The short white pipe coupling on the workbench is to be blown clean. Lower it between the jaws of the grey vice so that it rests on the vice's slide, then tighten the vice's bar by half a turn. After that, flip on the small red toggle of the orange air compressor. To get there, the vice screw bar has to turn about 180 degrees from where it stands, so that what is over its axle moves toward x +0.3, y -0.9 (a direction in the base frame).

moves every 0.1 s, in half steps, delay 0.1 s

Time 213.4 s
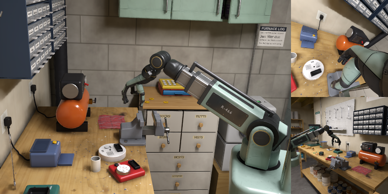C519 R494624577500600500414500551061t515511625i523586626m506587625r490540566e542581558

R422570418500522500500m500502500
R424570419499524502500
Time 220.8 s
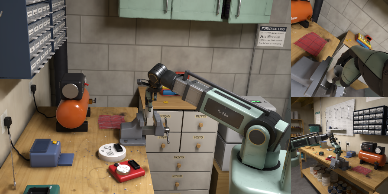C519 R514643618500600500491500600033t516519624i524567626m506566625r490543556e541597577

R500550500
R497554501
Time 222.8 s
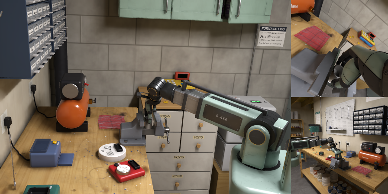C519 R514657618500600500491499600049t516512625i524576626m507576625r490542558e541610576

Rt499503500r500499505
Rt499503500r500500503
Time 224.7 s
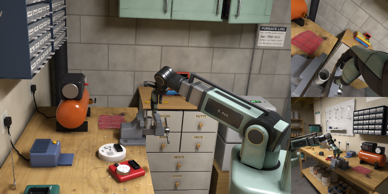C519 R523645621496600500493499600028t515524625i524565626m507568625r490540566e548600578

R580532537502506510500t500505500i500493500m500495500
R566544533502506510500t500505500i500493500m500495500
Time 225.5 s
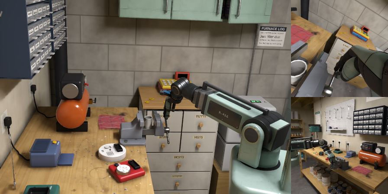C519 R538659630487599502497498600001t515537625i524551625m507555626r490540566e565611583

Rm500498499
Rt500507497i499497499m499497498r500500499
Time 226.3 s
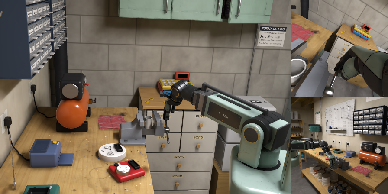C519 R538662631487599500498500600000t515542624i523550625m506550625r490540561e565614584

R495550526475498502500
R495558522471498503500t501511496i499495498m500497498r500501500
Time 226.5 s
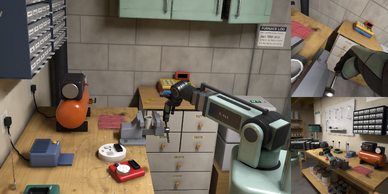C519 R538665633486599494497505600000t515541624i524550625m506549624r490541560e565615588

R496562515469498502500t502519492i497491496m500493496r500501499
R497560507468498504500t503521491i497491496m499492495r500501498
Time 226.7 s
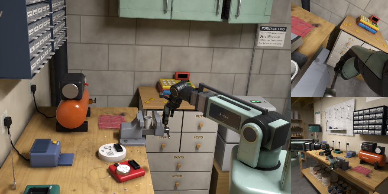C519 R537670635485598486497514599000t515542624i524549625m506549624r490541560e565617593

R499556497471498503500i497491496r500501497
R499548491472498503500
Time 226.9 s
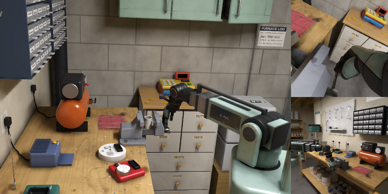C519 R537675635484596477496523597000t515544623i524549625m505549624r490542558e564620598

R499542487475498502500r500501498
R500536485478498501500
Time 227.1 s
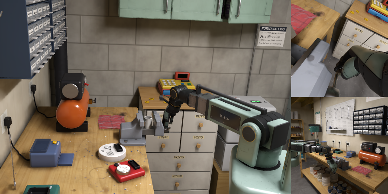C519 R537678634484594469495530595000t515545623i523550625m505549624r490543557e565622602

R504518491486502498500
R515496500496506494500t502514494i498492497m501494497r500501499
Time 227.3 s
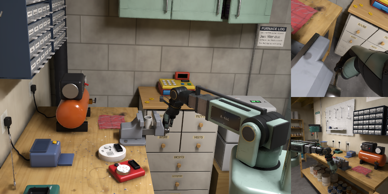C519 R537681632483592463494536593000t515545623i523550625m504549624r490543556e565624604

R526468505507514488500t501505498i499497499m501499500r500501498
R539448501517520481500t500499500i500499500m501501501r500500499
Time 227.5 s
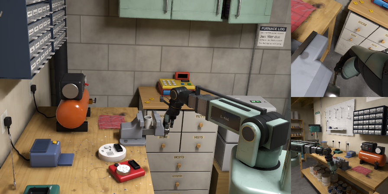C519 R539681632484591463497537593000t515545623i524550625m505549624r490544555e565624605

R543436486521524476500r500499502
R541434470524526474500t500501499r500498504
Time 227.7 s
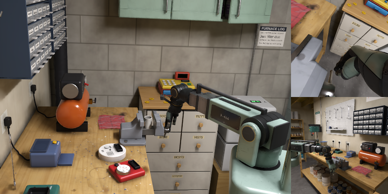C519 R542676633487594468504533594000t515543624i524551626m506550625r490544555e565621603

R536438452525528472500r500498504
R530444436528528471500r500499503
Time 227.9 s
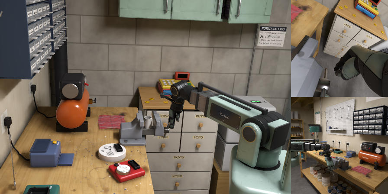C519 R546671630492597475514526596000t515542623i524550626m506550625r490542558e565617597

R520448424528526471500
R513454414530524471500
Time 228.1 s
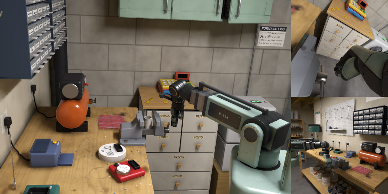C519 R549667625499599484524516596000t515542623i524550626m506550625r490542559e563614589

R503462408532524472500
R492470403533522473500
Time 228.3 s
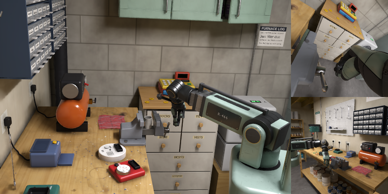C519 R550663618506600492531506595000t515542623i524550626m506550625r490542560e561613580

R480478404535518474500
R468488412537512475500
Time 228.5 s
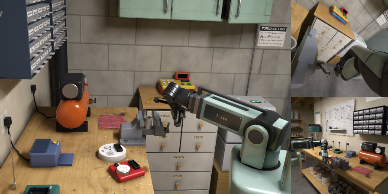C519 R550660610513599502537494593000t515542623i524550626m506550625r490542560e557613570

R459500432540506478500r500500501
R452512460542500483500
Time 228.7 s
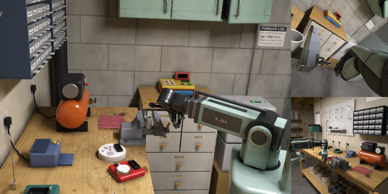C519 R548659603521597512539481590000t515542623i524550626m506550625r490542560e553615561

R452518490539494491500i499498499
R459520515533490495500
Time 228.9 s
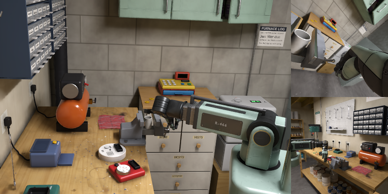C519 R544660601525594524538467587000t515542623i524550626m506550625r490542561e548620554

R469510530520488498500
R483494540508488501500
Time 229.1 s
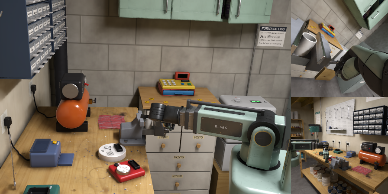C519 R540662602526591534535459584000t515542623i523549625m506550625r490542561e545624552

R491478546498488504500
R498472551492486508500
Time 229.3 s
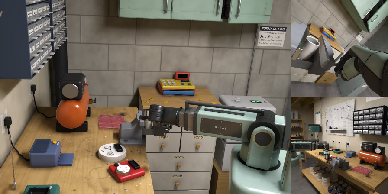C519 R539661604525590536533457584000t515541623i523548625m506550625r490542561e544626552

R497472558490484509500
R496476564487482510500
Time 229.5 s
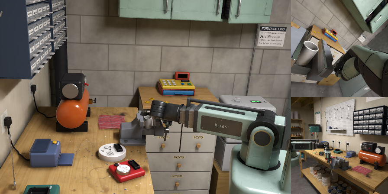C519 R538659609521591535530460587000t515541623i523549625m506550625r490542561e545623555

R497482568486480512500
R497492568484478513500
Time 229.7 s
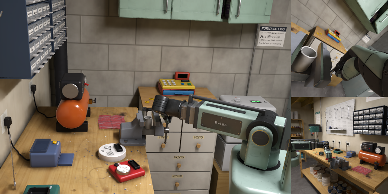C519 R538657613518592533527463589000t515541623i523549625m506550625r490542561e547621559

R496500564484478513500t500503499
R496508559486478512500
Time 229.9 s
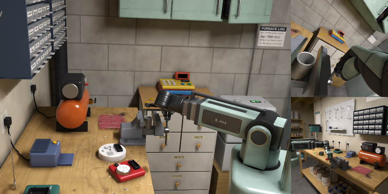C519 R538656620512595529522469593000t514541623i523548625m506550625r490542561e550618564

R497514553489480510500i500501500
R498520545490482509500
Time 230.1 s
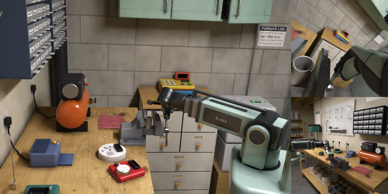C519 R537657623508596526518473595000t514541623i523548625m506550625r490542561e552617569

R499524539491486507500
R497524532491490505500i501500500
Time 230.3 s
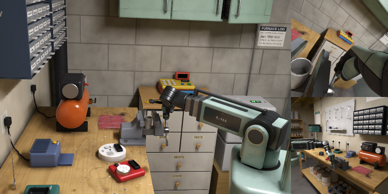C519 R537659628503597523512477597000t514541623i523549624m506550625r490542561e555617573

R499520523494492504500
Rt500506498i500499500m500498499
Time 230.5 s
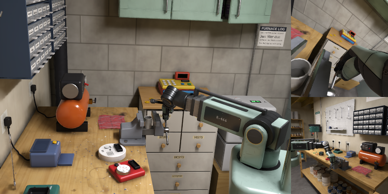C519 R537661630501598520510480597000t515541623i524549625m506549624r490542561e556618576

Rt501513495i498495498m500496497r500500499
Rt501509498i498496499m500497499r500501497
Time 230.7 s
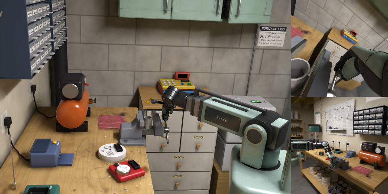C519 R537662631500598519509481598000t515542623i524550625m506549625r490542561e557618577

hold
Rt501510497i498495498m500496498r500501497
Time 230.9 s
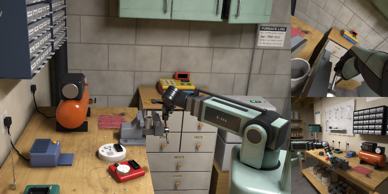C519 R537662631500598519508481598000t515543623i524550625m506550625r490542559e557618578

Rt501508497i499496498m500497498
R499498502
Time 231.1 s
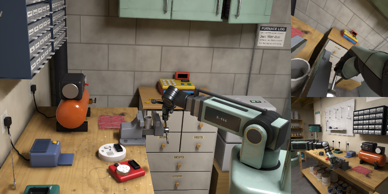C519 R537662631500598519508481598000t515543624i524550625m506550625r490543557e557618578

R500478504497500507500r500500499
R503454508494500515500
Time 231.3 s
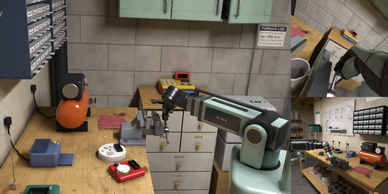C519 R537662631500598519508481598000t515543623i524550625m507550625r490543556e557618578

R498424514491500527500t501508497i498495498m499496498
R489408519488500534500t501510496i498494497m499495497
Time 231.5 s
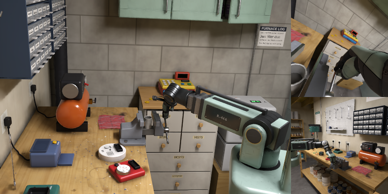C519 R537658632495598517509483598000t515544623i524550625m506550625r490543556e558616578

R471406527484500541500t501512495i498493497m499494497
R452416531484502543500t502514494i498492497m500493496
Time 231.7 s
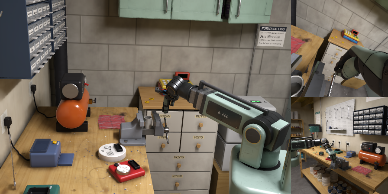C519 R536652633488598515511486599000t515544623i524550625m506550625r490543556e560610581

R432434536483502545500t502516494i497491497m500492496
R416450538483502545500t502518492i496490496m499492495
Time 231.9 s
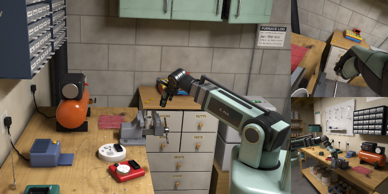C519 R531643636473596509513494599000t516545623i524550625m507550624r490543556e561603584

R401466538483502545500t501514494i497492496m498493496r500501499
R388476539483502545500t501505498i499496498m499498499r500501498
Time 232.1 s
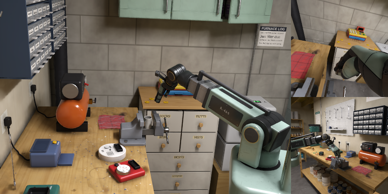C519 R523639639461592504513501599000t515545623i523550625m506549624r490543556e560600589

R379486537483502545500t501499500i500499500m500501501r500500499
R373494537483502545500i500499500r500499502
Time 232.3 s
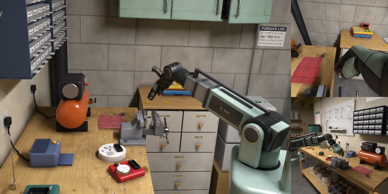C519 R514637642450586500514508599000t515544623i524551625m505550625r490544554e556598594

R371500536484504543500t500500499r500498504
R369504535484504543500r500498504
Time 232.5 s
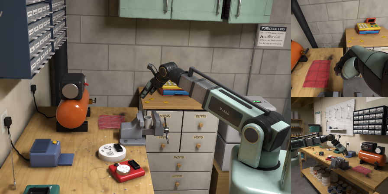C519 R503636645439579496513514598000t515543623i524551626m505551625r490543556e551599599

R368506533484504541500r500499503
R367508530484502541500
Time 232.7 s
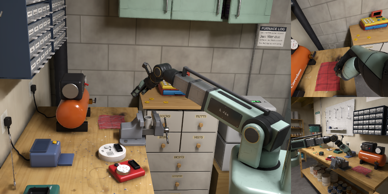C519 R492636648430571494512520597000t515543623i524550626m505551625r490541558e545600604

R366508529484502541500r500500501
R366510527484502541500r500500501
